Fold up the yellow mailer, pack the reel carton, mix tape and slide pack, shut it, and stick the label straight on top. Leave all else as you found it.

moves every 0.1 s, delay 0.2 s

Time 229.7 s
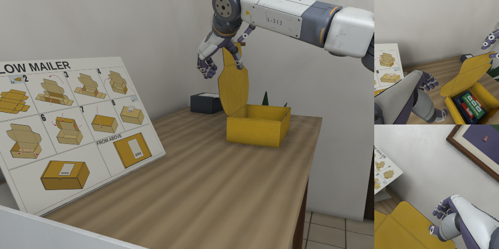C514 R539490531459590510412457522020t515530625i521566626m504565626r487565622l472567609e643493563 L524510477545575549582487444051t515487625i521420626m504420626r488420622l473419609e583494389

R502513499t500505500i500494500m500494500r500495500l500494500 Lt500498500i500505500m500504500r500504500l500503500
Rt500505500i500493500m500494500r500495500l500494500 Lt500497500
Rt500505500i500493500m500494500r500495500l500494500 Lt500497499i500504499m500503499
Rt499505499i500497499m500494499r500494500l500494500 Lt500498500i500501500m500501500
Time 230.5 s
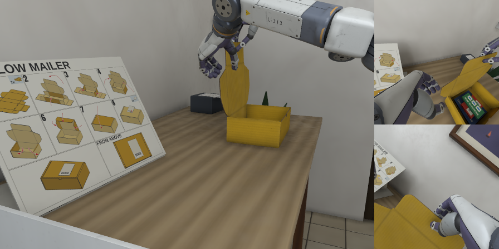C514 R539496531458590510413457523002t515537625i521555626m504553625r487550622l472552610e644496564 L524510477545575549582487444032t515477625i521430626m504430625r488429622l473426609e583494389

R511503496504500517500t501518493m500497498r501497498e514519514
R512504496504500518500r501496498l501498499
R512507496504500517500t501517494r501497499
R513511495504500517500r500498499
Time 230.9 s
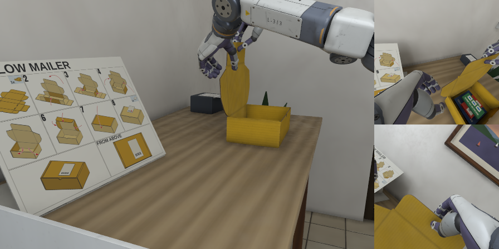C514 R542497530444582514421443520000t515538624i521555625m504552624r487550622l472553610e649503569 L524510477545575549582487444032t515477625i521430626m504430625r488429622l473426609e583494389

R518516492503501515500
R522522491502501512500
R519529492502501510500e517529504
R511535495502500510500t502513495i500488496r501495498l502497499e517529502
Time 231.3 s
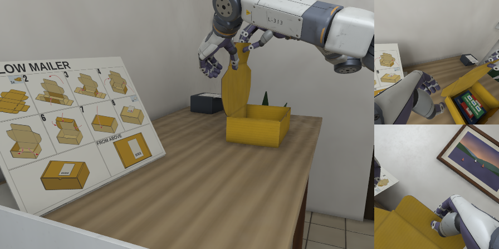C514 R550499526427565518437424516000t515541623i521556626m504553624r487551622l472553610e655513571 L525509477545575549582487444032t515477625i521430626m504430625r488429622l473426609e583494389

R500540500502500509500m501494498e515530498
R492539503501500508500l500499500e512528494
R491527503501500505500i499491497m501496499l499501500e507518495
Rt502517493i499493497e503509497
